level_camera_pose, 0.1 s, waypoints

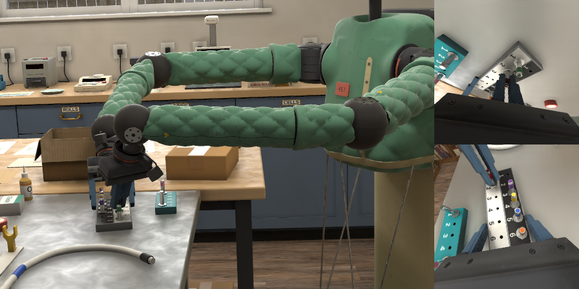R -269 492 1672, 11 71 -70, -99 0 -15, 80. L -241 461 1571, -27 91 33, -78 0 -63, 8. Camera 511, -1 21 98, 100 4 0
R433623668511571430401500485080 L440615643473591533422500437008

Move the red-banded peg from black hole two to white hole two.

R433624668510571430401500485070 L440619643473591533422499438000
